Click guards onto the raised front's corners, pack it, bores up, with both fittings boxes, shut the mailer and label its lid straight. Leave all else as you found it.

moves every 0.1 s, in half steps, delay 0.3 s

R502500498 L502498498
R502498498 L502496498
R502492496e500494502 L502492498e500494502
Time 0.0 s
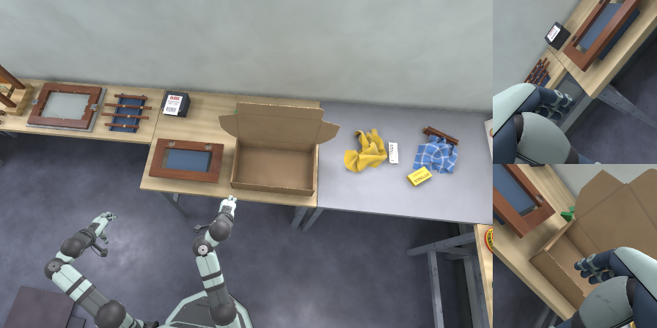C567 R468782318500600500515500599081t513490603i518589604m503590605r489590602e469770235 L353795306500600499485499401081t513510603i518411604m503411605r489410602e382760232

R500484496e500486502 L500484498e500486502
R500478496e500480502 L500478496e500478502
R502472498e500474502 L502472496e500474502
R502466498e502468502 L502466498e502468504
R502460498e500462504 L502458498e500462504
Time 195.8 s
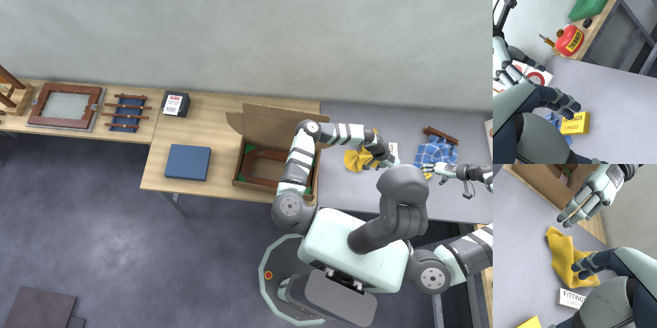C567 R682803357494600502419494558077t513494605i520584605m505584605r492534556e689715288 L639809365509600497408510539062t513498605i520423605m506423605r491466555e549739377

B503487497
B502494499
B504494499
B512485496
B521473493
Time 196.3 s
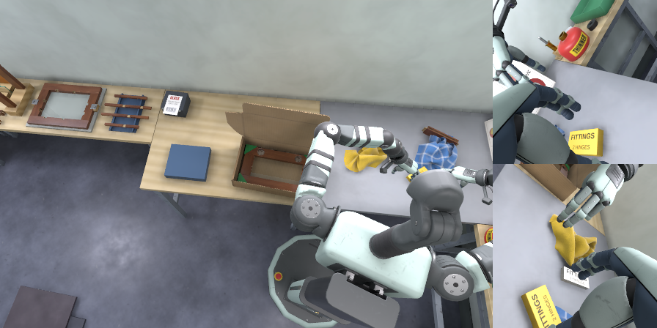C567 R695803353494600502420494559077t513494605i520584605m505584605r492534556e698715284 L652809362509600497409510540062t513498605i520423605m506423605r491466555e560739376

B527464491
B529461491
B526466492
B518477494
B508490497
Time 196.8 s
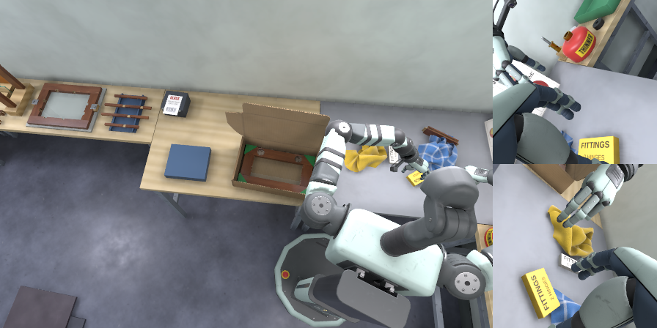C567 R708803354494600502421494561077t513494605i520584605m505584605r492534556e711716285 L665808363510599496410510542062t513498605i520423605m506423605r491466555e575740378

hold
hold
hold
hold
hold
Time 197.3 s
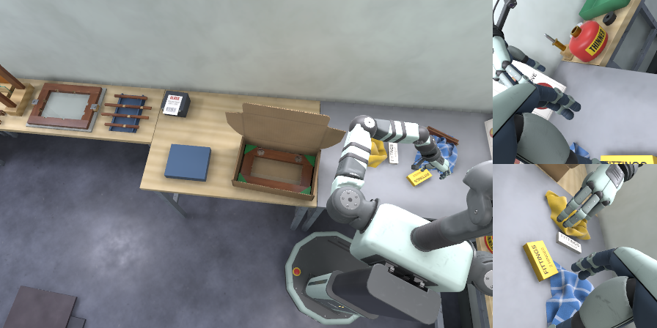C567 R722803354494600502422494562077t513494605i520584605m505584605r492534556e724715284 L680808364510599496410510543062t513498605i520423605m506423605r491466555e589739381

hold
hold
hold
hold
R463514519498514500500 L482510539500488504500
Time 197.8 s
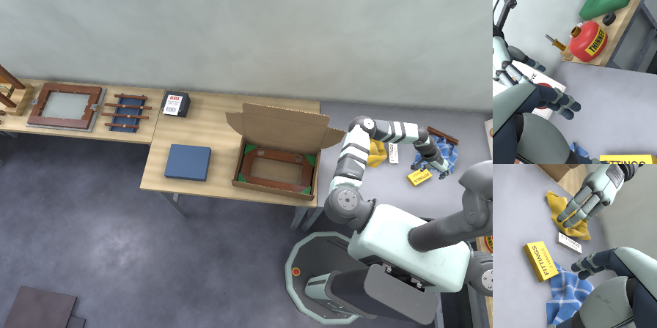C567 R724804354494600502422494562077t513494605i520584605m505584605r492534556e724715284 L681809364509600496410510543062t513498605i520423605m506423605r491466555e590739381

R426532541496528500500 L465522579500478506500
R406536550496532500500 L454526600500474506500
R406534550496532498500 L454526598500474506500
R408534548496532496500 L456526594500474506500
R412534545498530496500 L458526592502474506500e486518505
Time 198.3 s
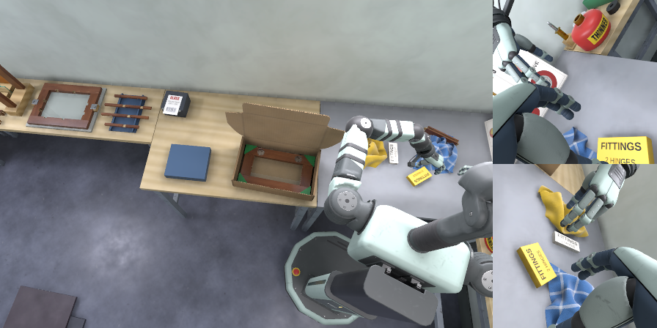C567 R713808359494600501431495572077t513494605i520584605m505584605r492534556e723716289 L676812375507600497406507534062t513498605i520423605m506423605r491466555e584740382

R412536545498528494500 L458526596502474506500
R418534543500526494500 L461522586502476506500
R445520528502516496500 L474514553502486504500
L489504518
hold
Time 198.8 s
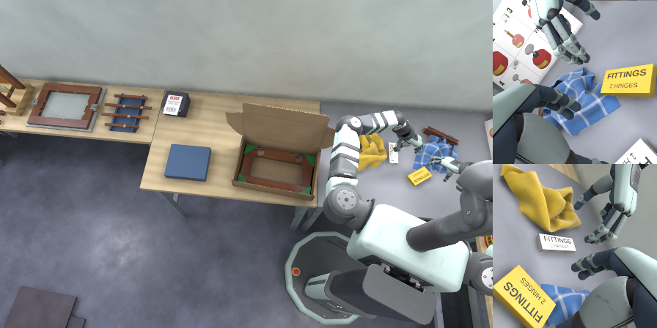C567 R689818372498600499453500588077t513494605i520584605m505584605r492534556e715720304 L664819401501600499401501510062t513498605i520423605m506423605r491466555e580743383

R502498496500500500500
hold
hold
L498498498
hold
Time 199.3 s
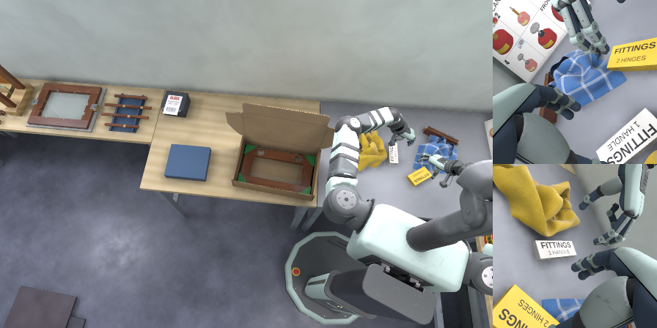C567 R685820374500600500458500591077t513494605i520584605m505584605r492534556e713720306 L662820405500600500400500506062t513498605i520423605m506423605r491466555e580743383

R502498496
hold
R502500496
hold
hold
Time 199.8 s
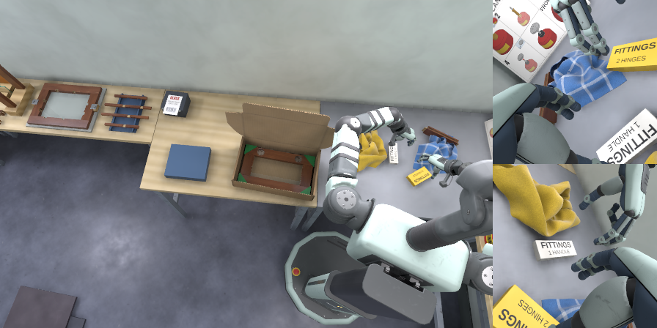C567 R685820375500600500457500591077t513494605i520584605m505584605r492534556e713720306 L662820406500600500400500506062t513498605i520423605m506423605r491466555e580743383

hold
R506522500500496500500e502528506 L502524502500502500500t500497500i500503500m500503500
R514546501500494500500e502546510 L506550504502506500500t500496500i500502500m500502500
R518558501502492498500e499552514 L506560506502510500500t501485499i500507500m500508499r500500498
R514554501502492498500e496548512 L506554506500508500500t500499500i500502500m500502500r501500500
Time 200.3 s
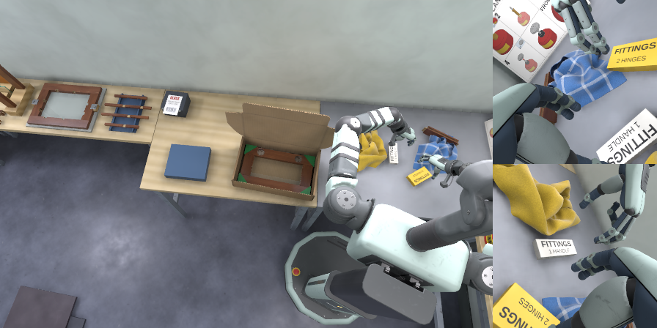C567 R685822374500600499456500590077t513494605i520584605m505584605r492534556e714722306 L662822406500600500400500507061t513497605i520424605m506424605r491466555e581744383

R508546500 L502548502500506500500r500500501
R504540498500498500500 L500542498r500500501
R502536498 L498536498i500499500
R500534498 L498534498
R498532498 L498534498
